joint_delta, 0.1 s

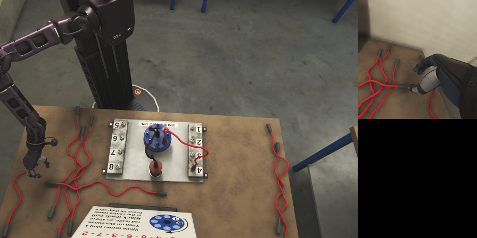R joints 28 101 -77 99 19 -37 140, 318 -599 954, 29 -1 -96, 25 -97 8, 34, tips 13 16 105, 20 62 106, 5 63 106, -8 33 56, -18 33 50. Torso joints 769. Base. Camera 849 -466 2069, -26 36 -90, 69 72 8

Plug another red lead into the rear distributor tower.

R488421504372517547466501t500500500i500500500m499500500r500500499l500500500 B500500500
